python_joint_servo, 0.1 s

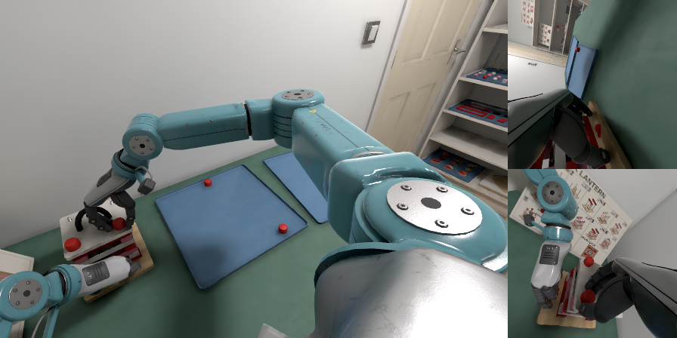R joints 90 55 -89 96 85 -49 -1, 557 -226 143, 0 0 -100, 74 67 0, 27, tips 15 27 124, 24 68 126, 6 68 125. L joints 71 -6 -84 50 91 -38 -82, 540 -167 23, 46 -22 -86, 40 92 -2, 46, tips 10 -5 123, 13 -89 125, 6 -43 73. Torso joints 290. Base. Head -59 37. Camera 118 -74 560, 41 -68 -60, -86 -52 0
right.servo_j([1.574, 0.959, -1.549, 1.684, 1.491, -0.849, -0.013])
right.gripper.move(0.027)
right.move_thumb(0.015, 0.027, 0.124)
right.move_index(0.024, 0.068, 0.126)
right.move_middle(0.006, 0.068, 0.125)
left.servo_j([1.246, -0.104, -1.470, 0.881, 1.597, -0.659, -1.427])
left.gripper.move(0.046)
left.move_thumb(0.010, -0.005, 0.123)
left.move_index(0.013, -0.089, 0.125)
left.move_middle(0.006, -0.043, 0.073)
torso.move(0.290)
base.move(0.000, 0.000, 0.000)
head.move(-1.028, 0.649)

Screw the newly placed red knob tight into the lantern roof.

right.servo_j([1.530, 0.890, -1.463, 1.479, 1.826, -0.984, -0.638])
right.move_thumb(0.015, 0.026, 0.124)
right.move_index(0.024, 0.069, 0.126)
right.move_middle(0.006, 0.068, 0.126)
left.servo_j([1.235, -0.116, -1.470, 0.849, 1.605, -0.668, -1.450])
left.gripper.move(0.045)
left.move_thumb(0.016, -0.005, 0.124)
left.move_index(0.015, -0.087, 0.126)
left.move_middle(0.006, -0.043, 0.072)
head.move(-1.025, 0.649)
